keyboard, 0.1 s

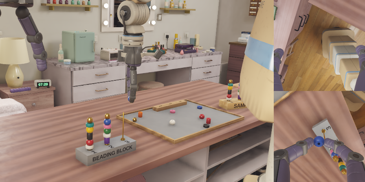R -7 252 917, 1 100 0, 14 0 -99, 15, tips 0 -17 145, 0 15 146. L -191 103 506, 0 100 0, 36 0 93, 126, tips 0 75 146, 0 -74 147. Base. Camera 410, 1 25 97, 100 -4 0

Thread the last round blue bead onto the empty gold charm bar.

R> a6 f2 s7 x15
